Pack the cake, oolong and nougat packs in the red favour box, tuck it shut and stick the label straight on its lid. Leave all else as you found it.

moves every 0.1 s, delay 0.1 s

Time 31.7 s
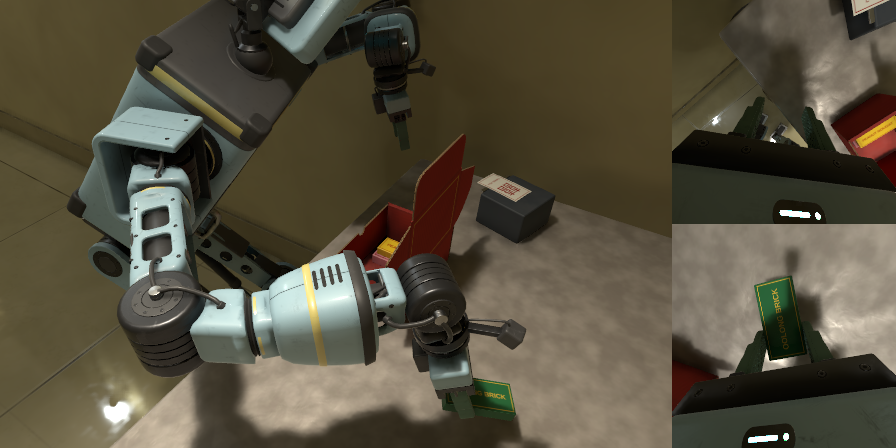C537 R544662366531595501491504400049e451618359 L541645519524597503511501401053e540600592

R442486525502509508500
R445485529501508508500
R447486533501508507500
R452486539500508506500
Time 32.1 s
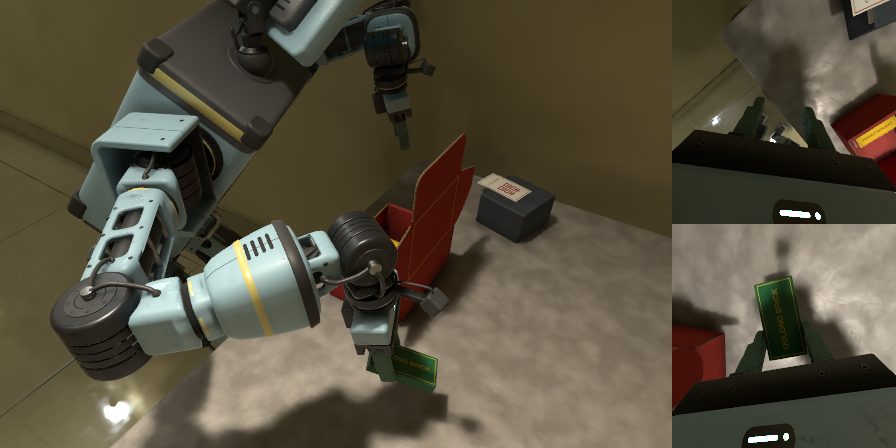C537 R516655379519598499476504403049e432616357 L541645519524597503511501401053e540600592

R458486545500508506500
R469487551501508505500
R480488556501508504500e528489501 Le500501500
R496489559500508503500e548485504
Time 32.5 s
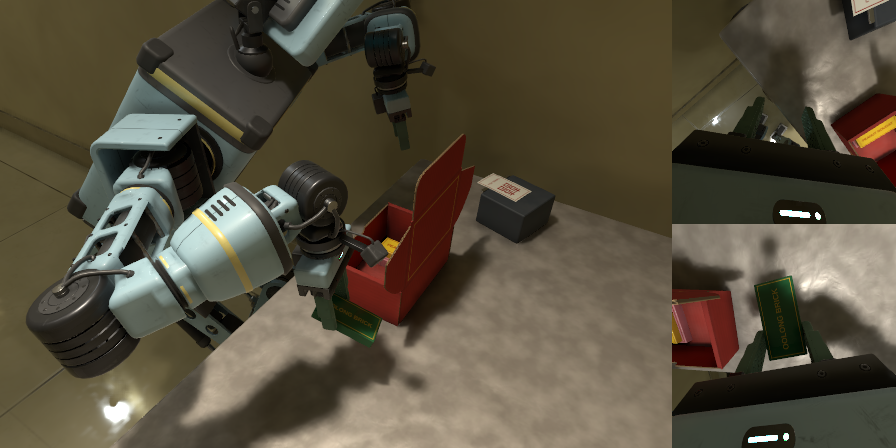C537 R501650396513599497465502406049e432615357 L541645519524597503511501401053e540600592

R511491560500508502500e566483511
R523494557500508502500e573483519
R533495553500508500500e572485527
R540497548500507499500e565487532
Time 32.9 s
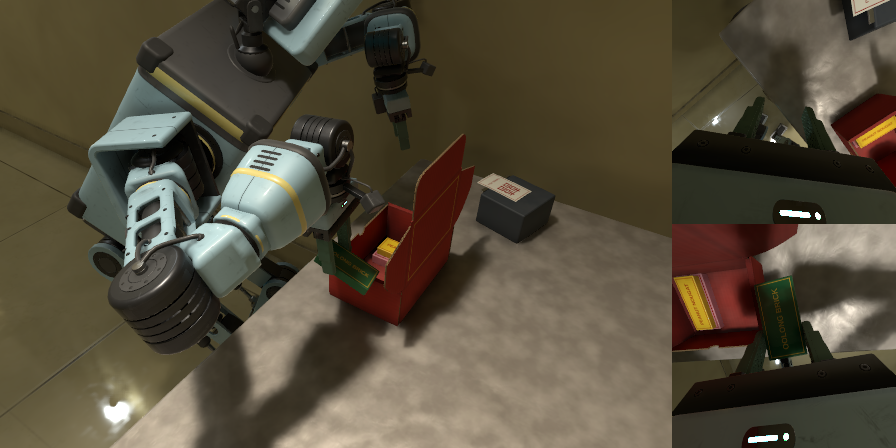C537 R505646421509599495454500411049e458608362 L541645519524597504511501401053e540600592

R542501542500507499500
R534513525500505498500
R523527508
R512535500501501499500
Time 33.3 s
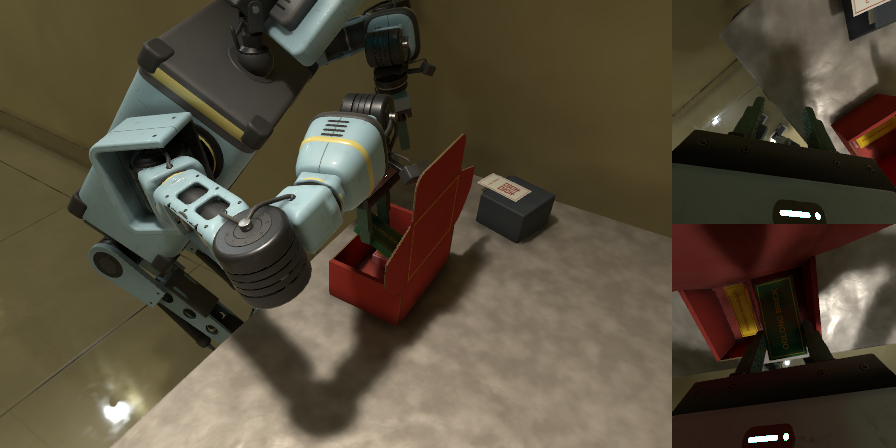C537 R522648438510599493445499416049e481605374 L542645519524597503511501401053e540601592

R505538499
R501538499
R500537500e499516498
R500531500
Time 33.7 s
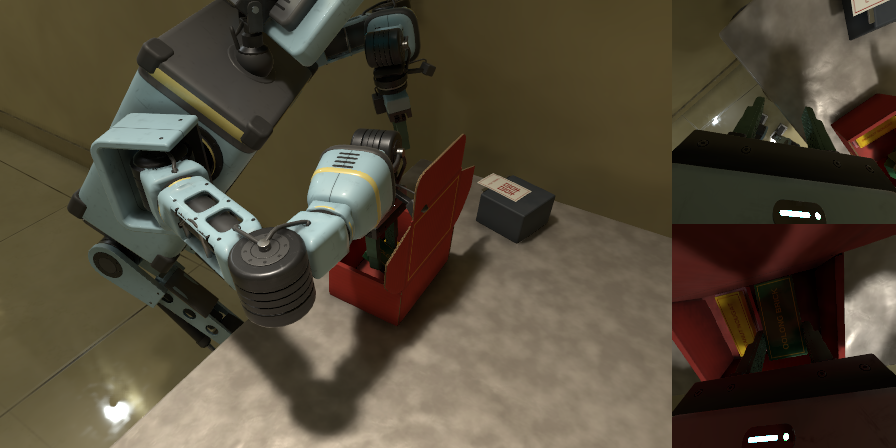C537 R525664438510599493444500417049e483614374 L541645519524597503511501401053e540601592

R499525500
R499520500
R499518500500500501514
R500512500
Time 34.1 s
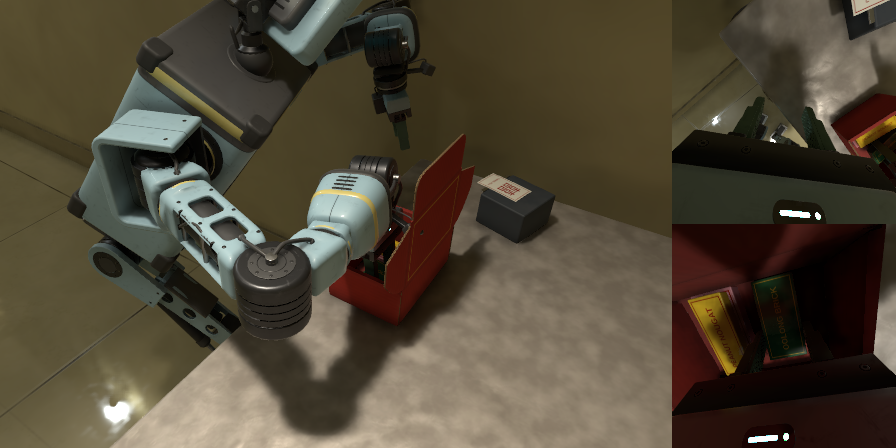C537 R524675438511599493444500417050e483619374 L541645519524597503511501401053e540601592

hold
hold
hold
hold
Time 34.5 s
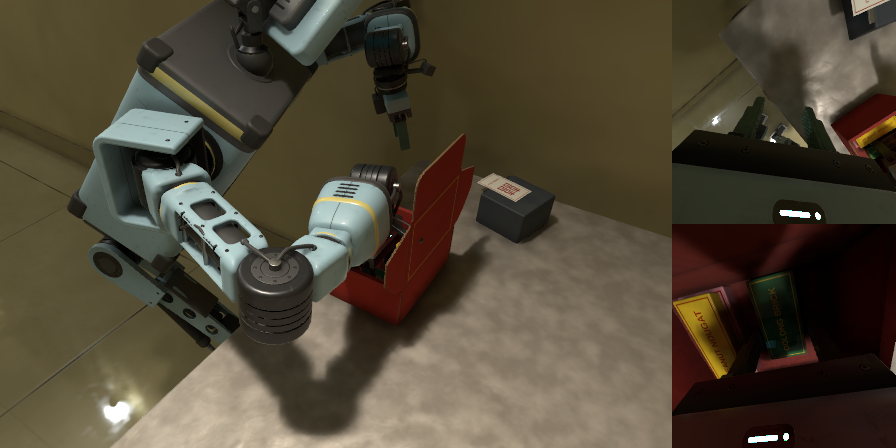C537 R524678438510599493444500417063e483620374 L541645519524597503511501401053e540601592

R499491500
R498480501
R497469502
R497461502e501478502
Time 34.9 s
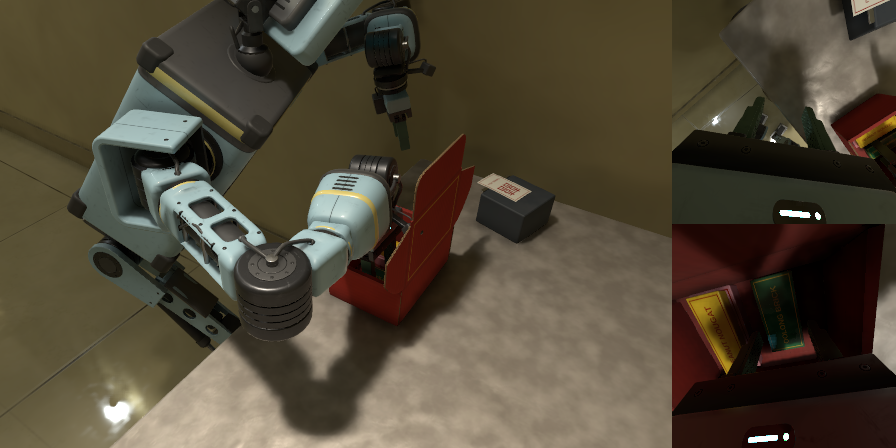C537 R524673438510599493444500417063e483619374 L541645519524597503511501401053e540601592

R495457503e499475500
R492456504e499477501
R485461507e500479502
R480467509e500481504
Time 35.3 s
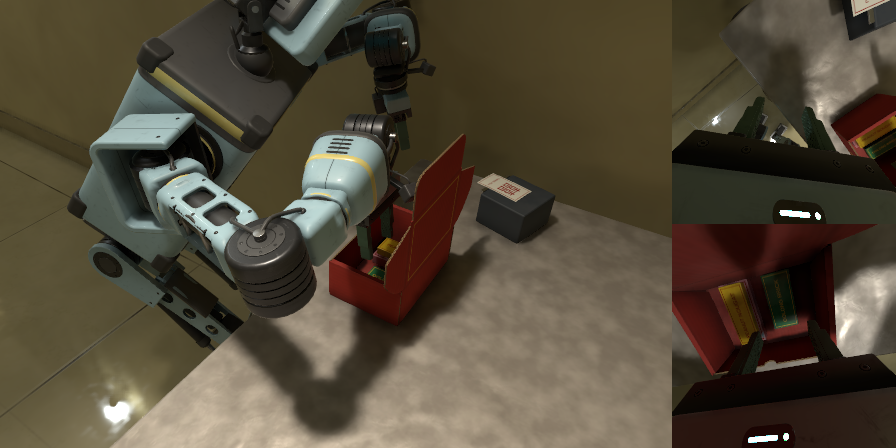C537 R521654440511599493444500417063e482609374 L541645519524597503511501401053e540601592

R482476508e499485502
R488485505
R494493503
R498498501
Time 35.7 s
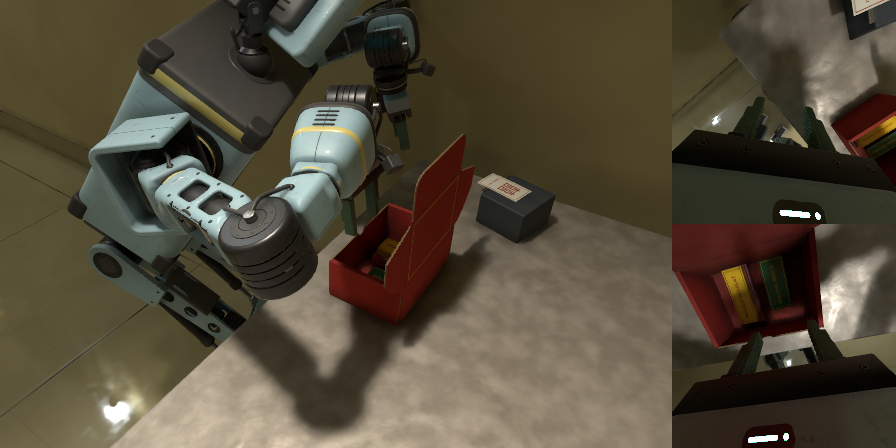C537 R514645443511599493444500417063e482602375 L541645519524597503511501401053e540601592

hold
hold
R500500500 B497500495
B488500482
B476499465
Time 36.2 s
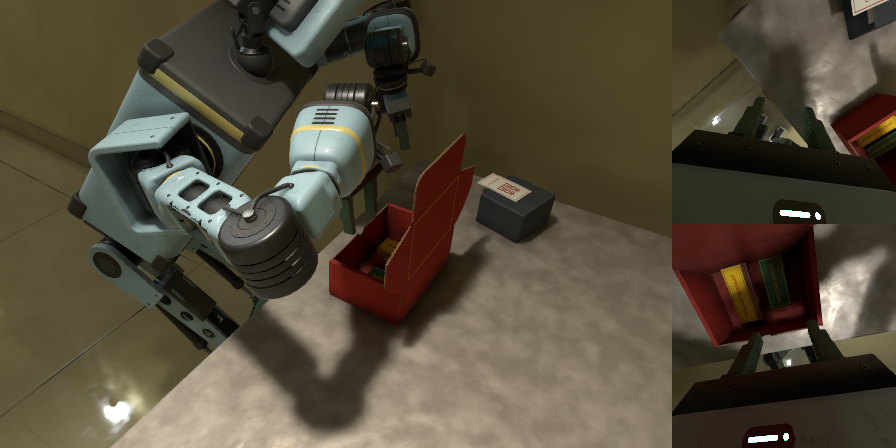C537 R514645443510599493444500417063e481602375 L541645519524597503510501401053e540601592

B465499450
B459499441
B459500439
B463500446
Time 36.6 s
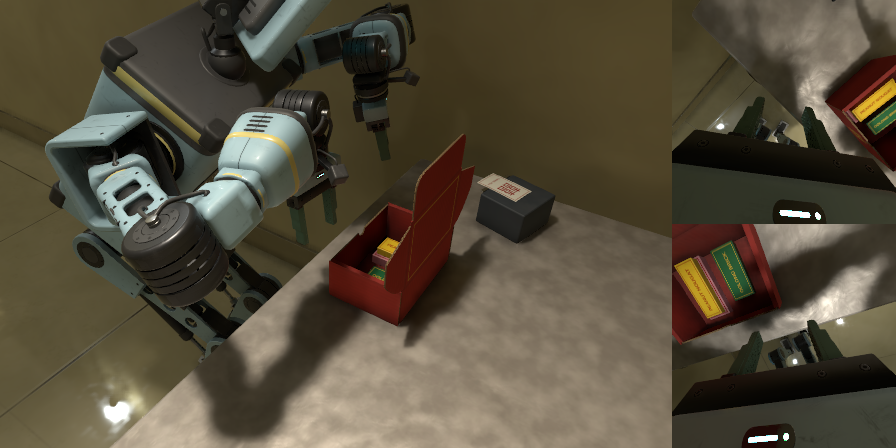C537 R490644435509599491433500426063e449602372 L528645506524597500496501400053e537601578

B471499458
B483499475
hold
hold
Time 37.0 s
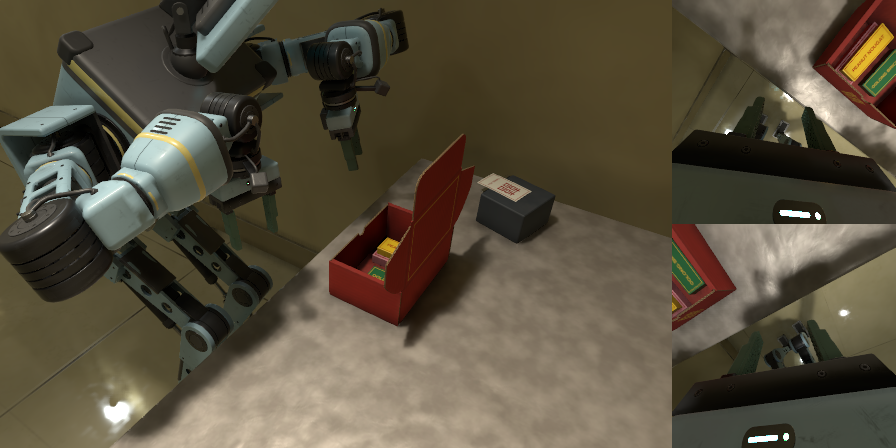C537 R467644431508599490424500435063e419602374 L514644496524597497483501401053e533601567

hold
hold
hold
hold
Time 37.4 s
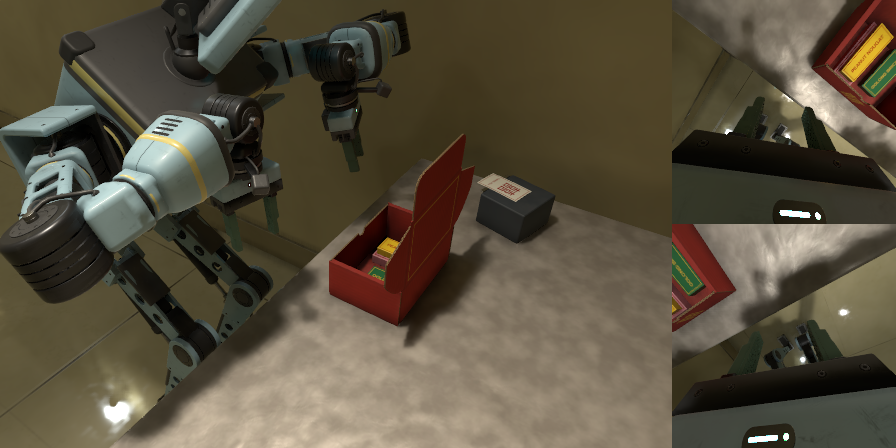C537 R468644430508599490424500435063e419602374 L515645496524597497483501401053e533601567

hold
R507496497500493499500 L508499499498506499500
R515492493500486499489 L517498497495513498497
R524488490500478498500 L526497496492520497500
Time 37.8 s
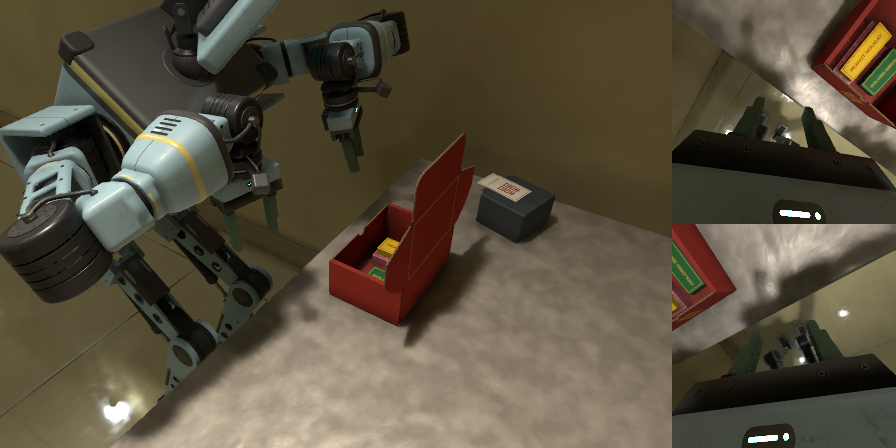C537 R470643429510599491429500430063e419602374 L517644496525597493477499403053e533603570

R530486487500472498482 L532496494491526496491
R532485485500470497500 L535495494490528495500
R532485485500470497500 L535495493489528495500e493515531
R532486485500470497500e507500503 L533495493489528495500e492511528
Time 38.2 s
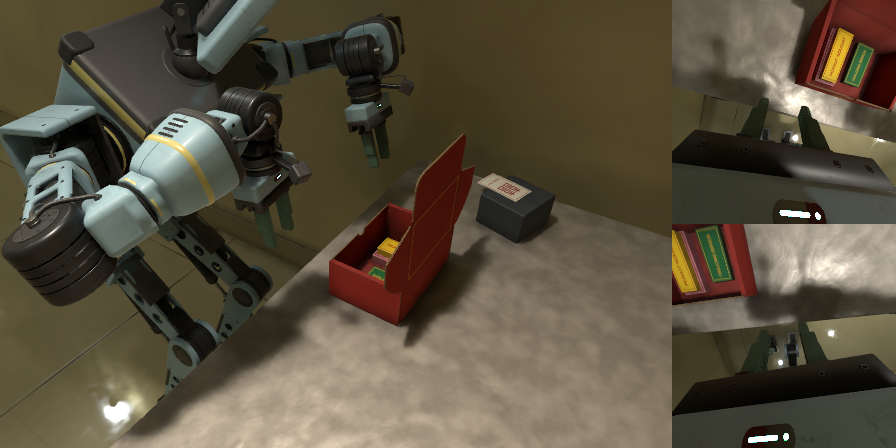C537 R481638424514599496458502409040e420604374 L529643493524594474446490416042e532608581

R533487485499469497500e508498504 L533494493489528495500
R533487486499469497500e511500505 L533493493490528495500
R533489486500469497500e513502506 L533495493490529495497
R534490485500469497500 L533493492489529495500
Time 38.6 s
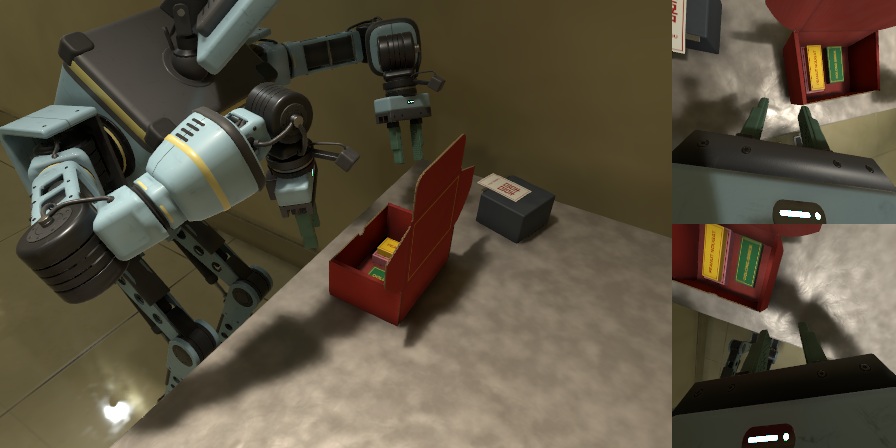C537 R497631417518598505509503400040e426604377 L545640490511586450413484453042e529614591

R533491485500470497500 L532495492489528495500
R533491485500469497500 L531494490489528494500
R533492485500469496500 L530494489490528494500
R532494485499470496500 L528494487490528495500
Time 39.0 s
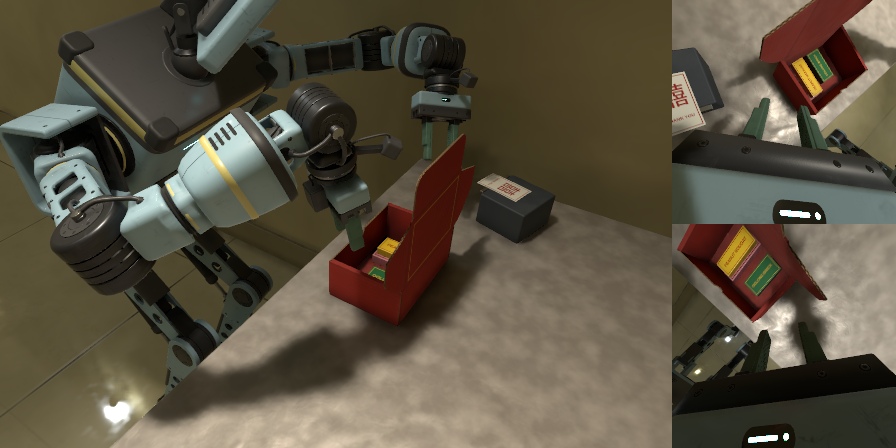C537 R510628411518597514547504412040e433604380 L558638487494577437402485491039e531619588

R530496485499472497500 L526494485490527495500
R524497489500479498500 L522495484491524495500
R516498493500486498500 L518495483492522495500
R509498496499491498500 L514495483493519496500
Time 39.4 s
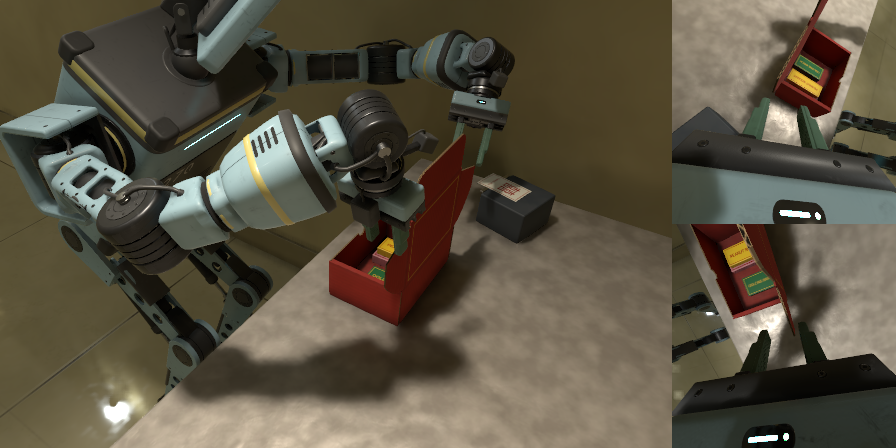C537 R522626405515597521578502438040e443603388 L569636480471569433406492533039e535621571

R504499498499496499500 L510496485495515497500
L507498489497511497500
hold
hold
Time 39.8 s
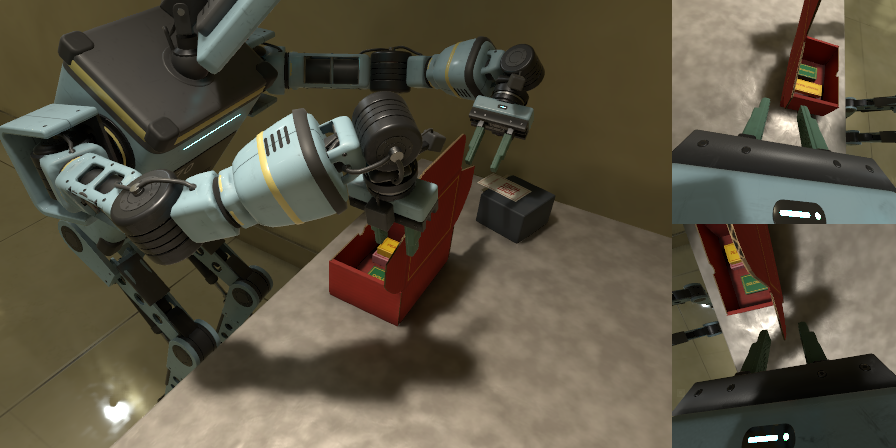C537 R525626403514597522583500444040e446602391 L573635474457564436417500556039e535617550

R500499500 L501500501500500500500
hold
hold
hold
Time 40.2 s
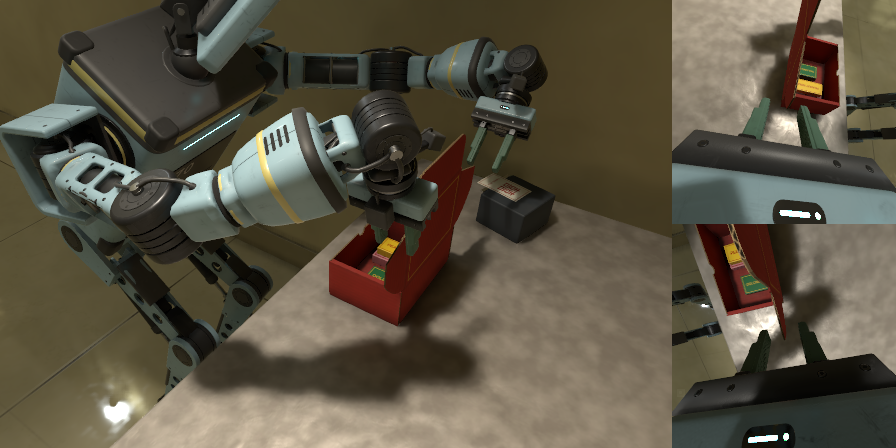C537 R525625403514597522583500444040e446602391 L574635474457564437417500556039e535617550

R500508503 L494505496
R501516505e497506496 L488510491e501507510
R502519505 L486512489
R501517505500500500490 L486511490500500500491
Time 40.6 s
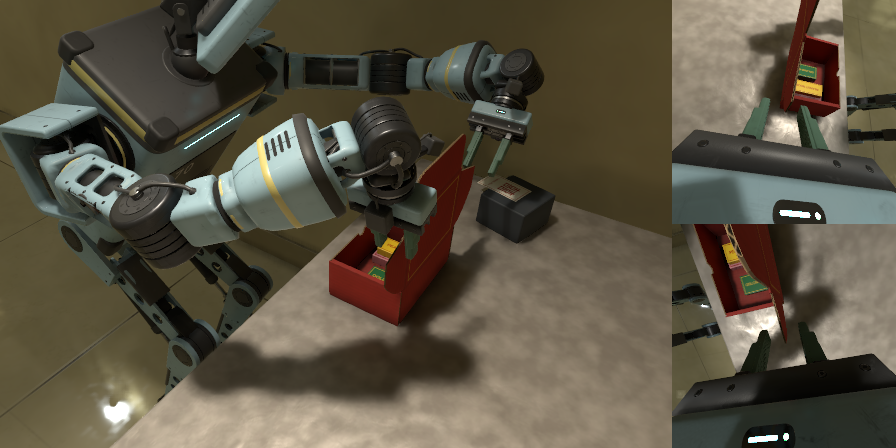C537 R525629405514597522583500444040e445604390 L571637472457564437417500556039e535619552

R501516505 L489511491
R502513503500500500460 L493508491499500500468
R502508501 L496505494
L499502498
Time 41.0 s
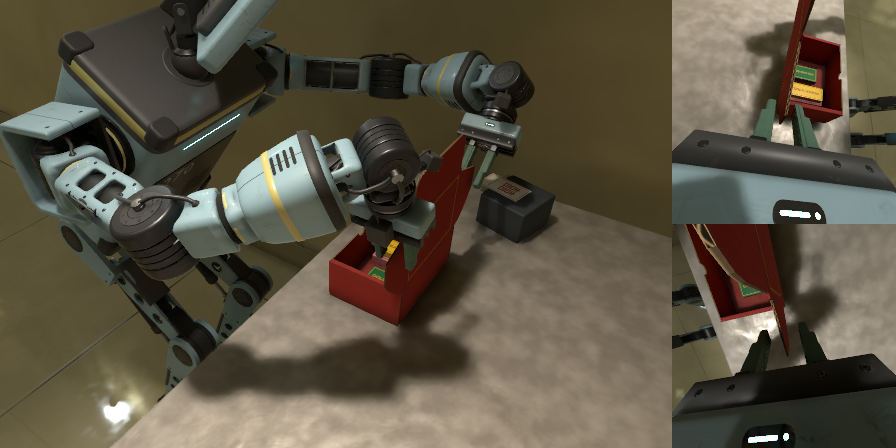C537 R526636406514597521583500444040e445607389 L566641468457564436417500556017e535623554

hold
hold
L500500500
hold
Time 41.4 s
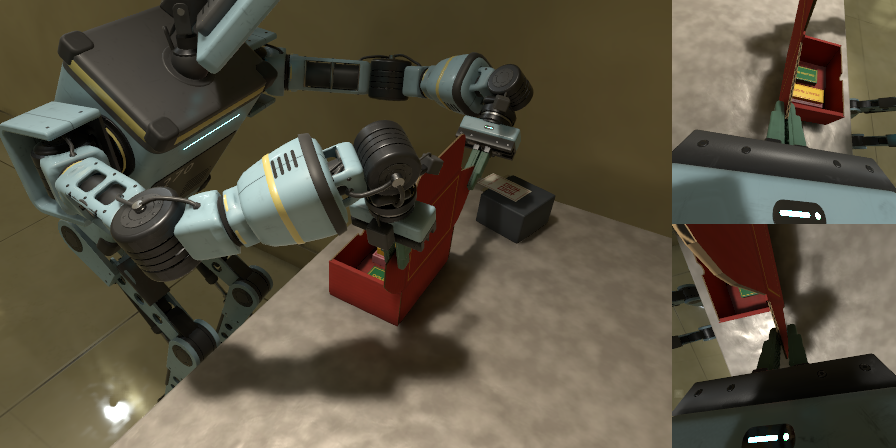C537 R526636406514597522583500444005e445608389 L566642467457564436417500556002e535623554

hold
R499500501500501500500 L500500500500499500500
R498500502500506500500 L497500501500493500500
R496500503500513500500 L495500503500487500500
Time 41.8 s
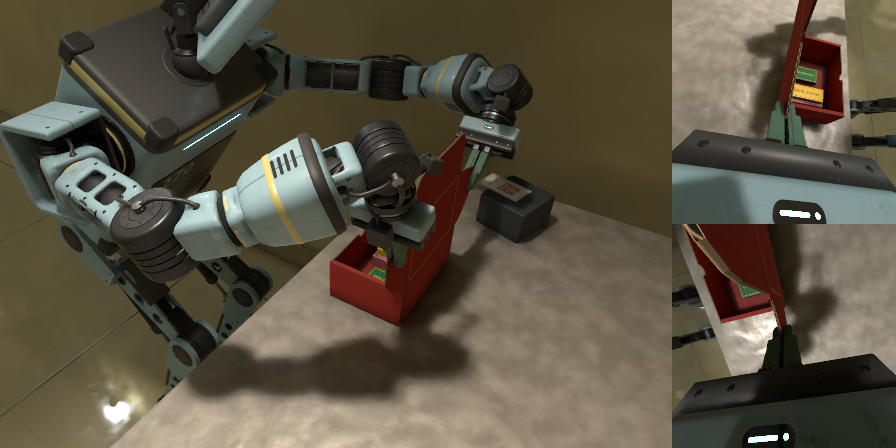C537 R526636407515597521582500443002e445608389 L566642467459564435416500554002e535623554

R494500506500519500500 L491500505500481500500
R493500507500524500500 L488500505500476501500
R493500509501527501500e489499492 L487500504500474501500
R494500509501528501500e492496495 L486500503500474501500e494493533
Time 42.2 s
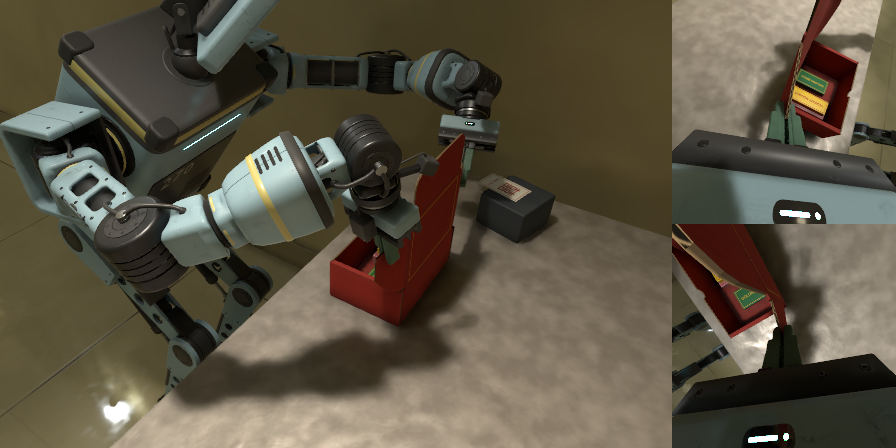C537 R523636410522597514556500417002e440608384 L562642469486564425402501519002e534626575

R495500510501527501500e495496497 L485501501501474501500e494488526
R496500510500526501500 L485501500501475502500
R497500511500526500500 L485502498501476502500
R498501511500526500500 L485503496501476501500e501503497
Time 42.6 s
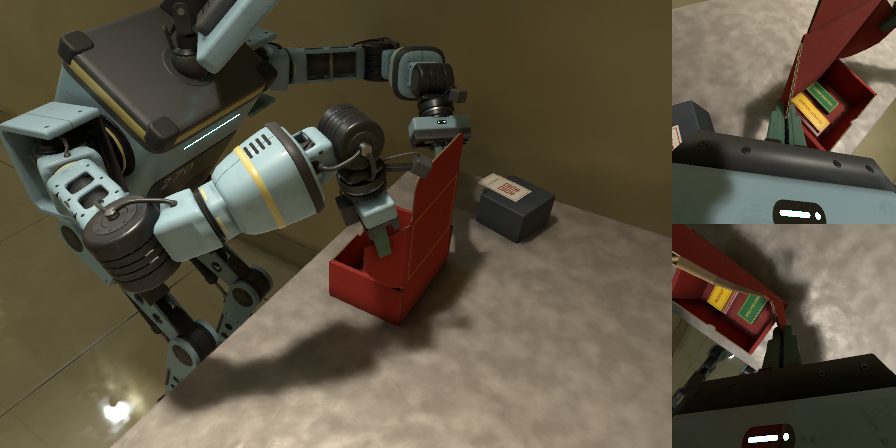C537 R521636413526596506524500403002e438607384 L557641470513564424401501484002e532623583

R499501512500527500500 L484503495500475501500
R500501513501527500500 L485504493500475501500
R501501513501527499500 L486504491500475501500
R502501513500526498500e510492509 L486505490500475501500
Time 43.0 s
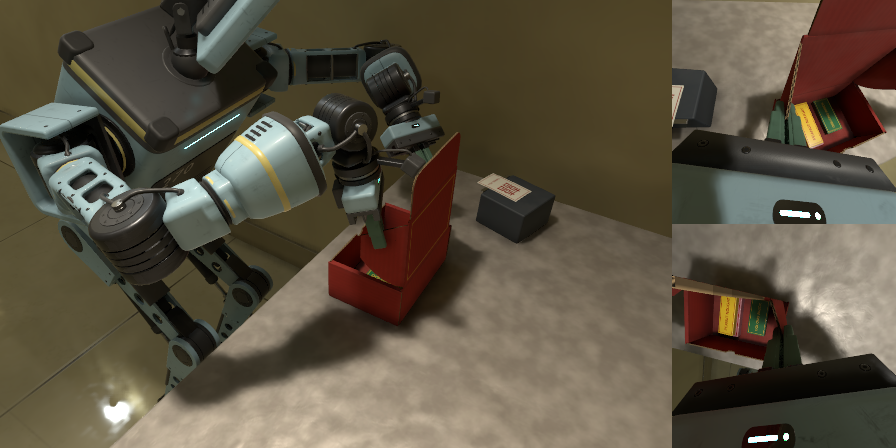C537 R520637418527596494482499402002e440605385 L552641468544562435416502445002e533623580

R502502513499525497500e509493509 L486506490498476500500
R501503514499524495500e509495509 L486508490497477498500
R498505515497521491500 L486510491494480495500
R496508515495516488500 L486513494492485492500
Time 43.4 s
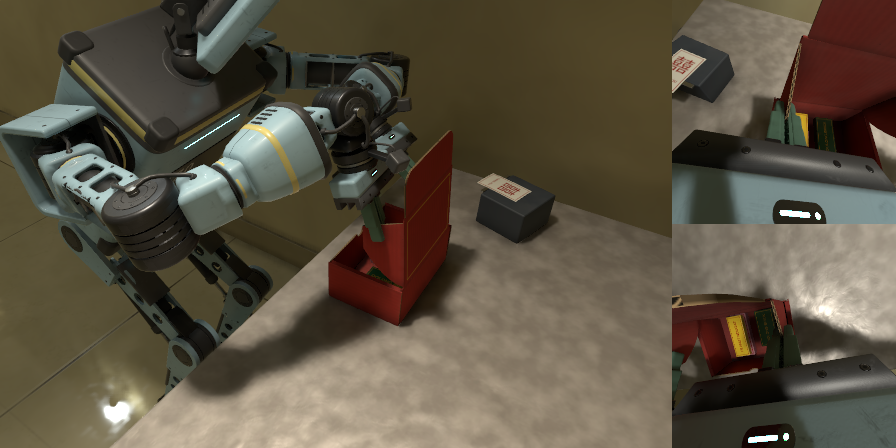C537 R521637423530593480445500416002e443603389 L547642465570555454445501417003e535624563

R493510513493509485500 L487515497490493490500
R490513512491502484500 L489517500490499487500e498519500
R489515510489497485500 L491519501490504485500e497519509
R490516508488494486500 L493519502492507485500e496520514
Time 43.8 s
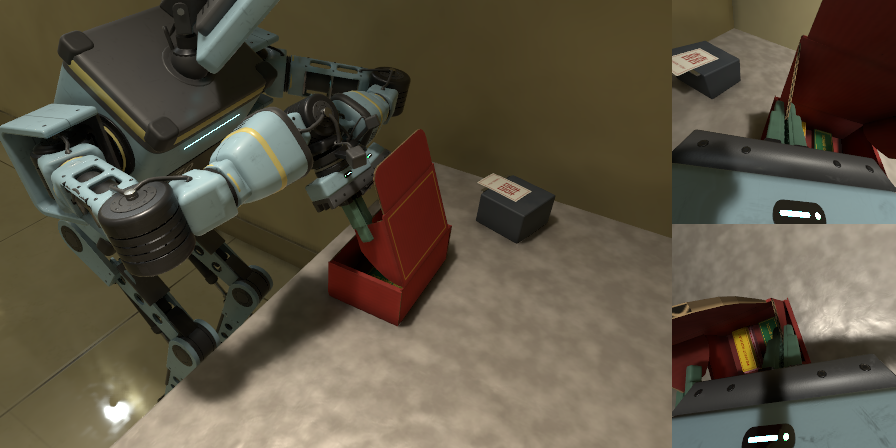C537 R517642427548580464435504424002e442604387 L542646466585530456455496411003e535631556

R492515507489493488500 L494518502494507487500e497517515
R494513505490494491513 L496516502496507489500e497512513
R497508504493495496500 L497512500498506494500
R500504503
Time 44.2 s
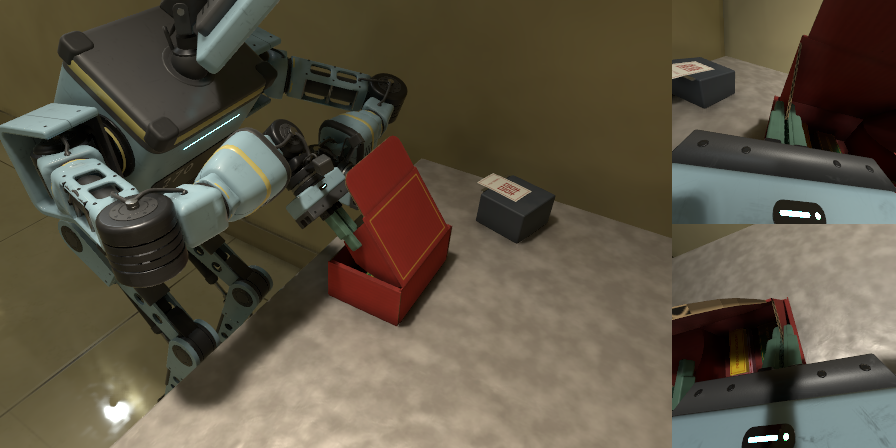C537 R513647429564563456441503419009e441607385 L540652468585506448448498415003e533638561

hold
hold
hold
R494495502504500505500
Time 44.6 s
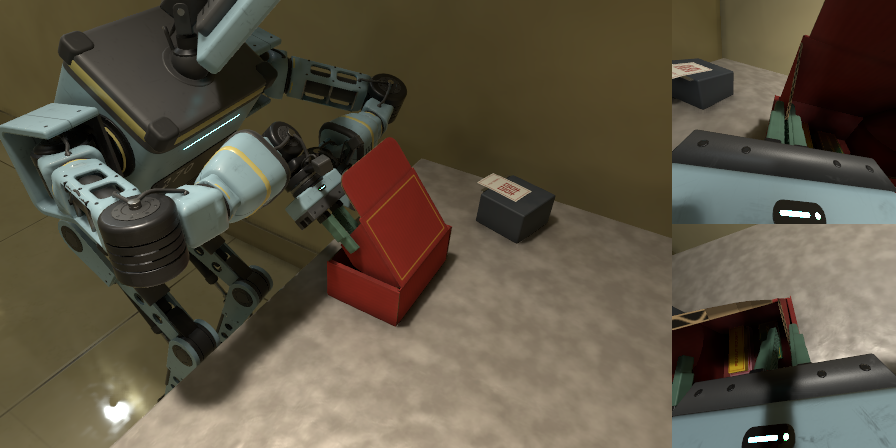C537 R513648429564563456443501418016e441607386 L540652468585505447447498415002e533639562

R488488503507499511500
R484479498507493515500
R483474490506486516500e470483482 L500504499502500501500
R487473477500476512500
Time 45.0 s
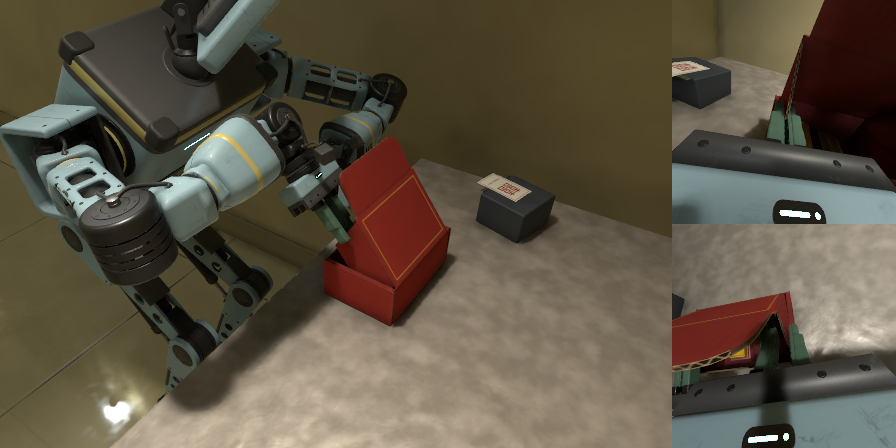C537 R507640428554579469451499413016e434602381 L540652468584505446446498416002e533639562

R494474467495468507508e451494474
R502472473492464504500e459494481 L502504501
R507466487491462503518e476491492
R511463498491462503500
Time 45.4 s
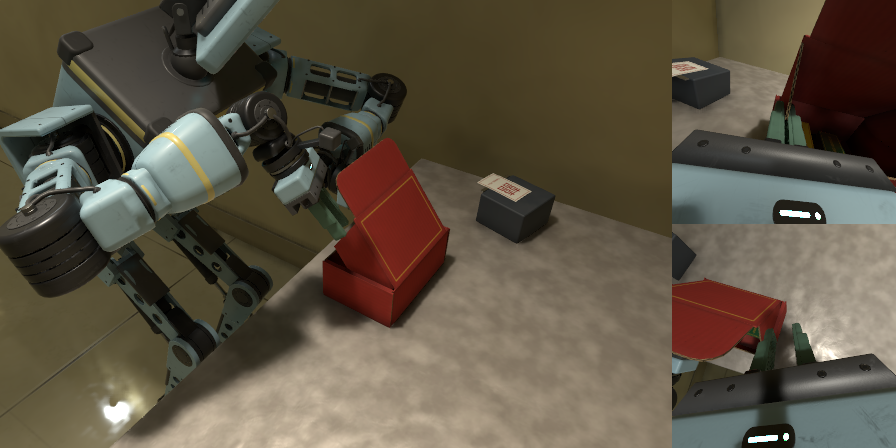C537 R506629418557581488495489401031e419600374 L540652467584505445445498416002e533639562

R513462505491462503513
R519467514492464503500
R525475523492467503512
R532488531493473502500
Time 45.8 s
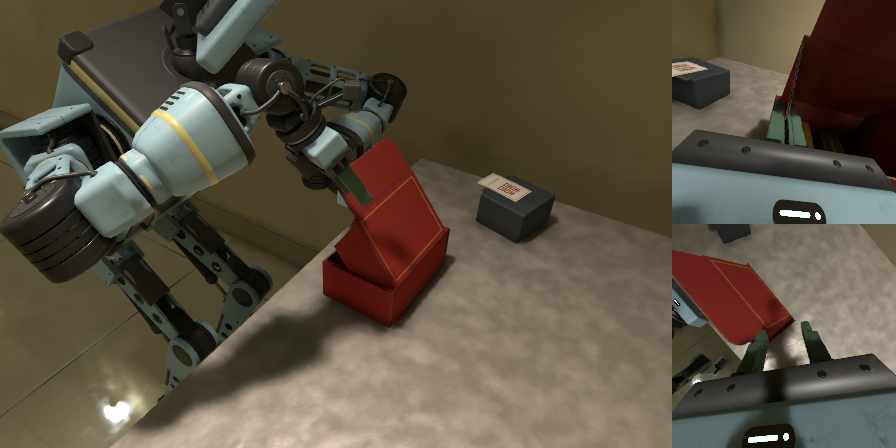C537 R513614422554584510548479415053e421596376 L540652467584505445445498416002e533639563

R535499536495481502512e540492528 L502504501
R537504538496484501500
R536504538497485500510
R531507535497487501500
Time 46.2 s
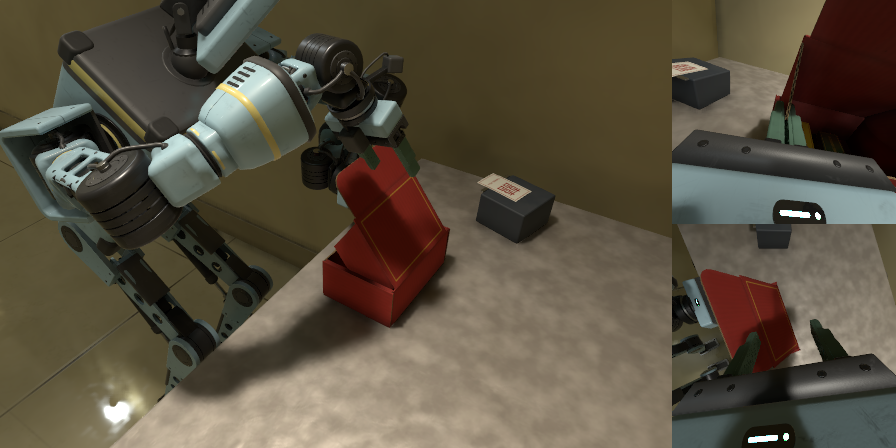C537 R528613437546586519572475436077e439593388 L540652467583505445445498416002e533639562

R525508532497489501500
R509512524499493502500
R492518515502498503500e502506499
R486523509505500506500e497510492
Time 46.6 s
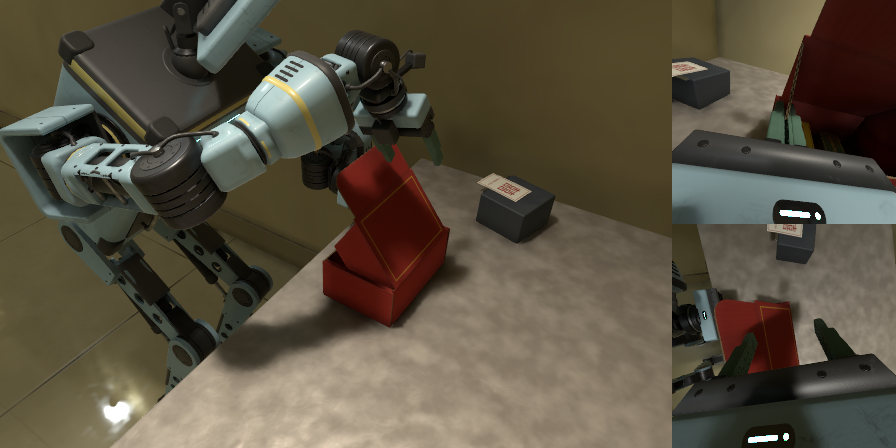C537 R536617450540588524582477447080e451595400 L540652467583505445445498416002e533639562

R488525507506500509500e500513495
R491528505506500510500
R494531504505500509500
R499532500504500508500
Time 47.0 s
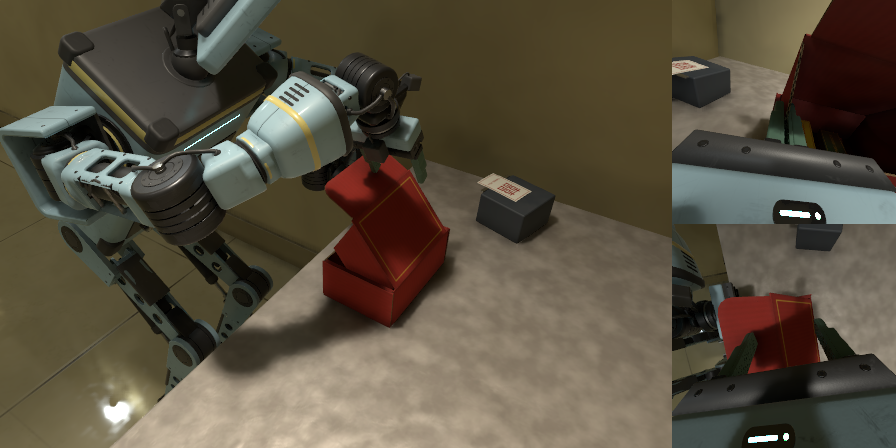C537 R530627453529590532583492445080e451599397 L539653468583506445445498416003e533639562

R504531496502500505485
R507527495
R507521495498501498479
R505514496496500494500
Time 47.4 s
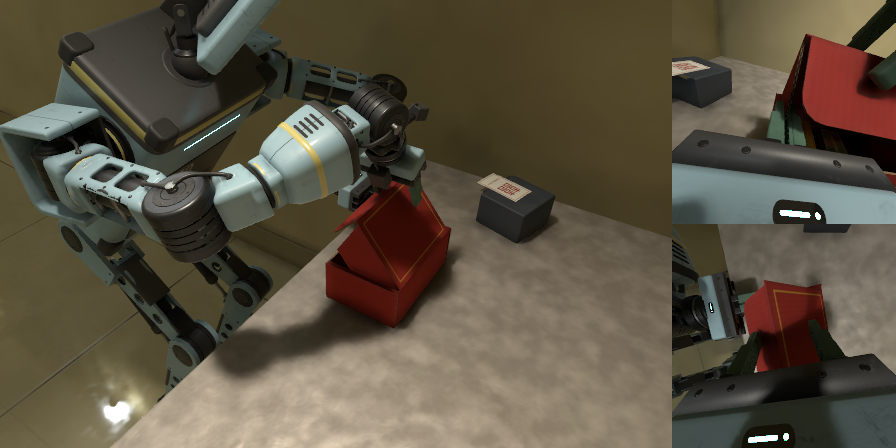C537 R531638452523591535584500445060e453607397 L540653468584506446446499416002e533639562

R504509497494500491500e494499493
R503505498
R502502498498500497500
R502502498
